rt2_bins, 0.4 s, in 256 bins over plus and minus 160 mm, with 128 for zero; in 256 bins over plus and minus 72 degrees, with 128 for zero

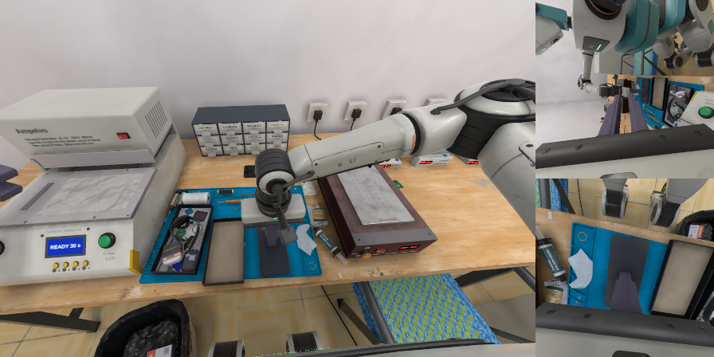R 366 -36 25, 2 0 -100, -3 100 0, 0. L 326 310 328, -14 -90 -42, -19 44 -88, 16. Base. Head -5 46. Camera 148 -7 487, 70 -6 -71, -9 -100 0

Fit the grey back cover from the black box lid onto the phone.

0 131 130 147 128 128 128 255 128 128 128 128 128 128 223 128 128 128 128 128
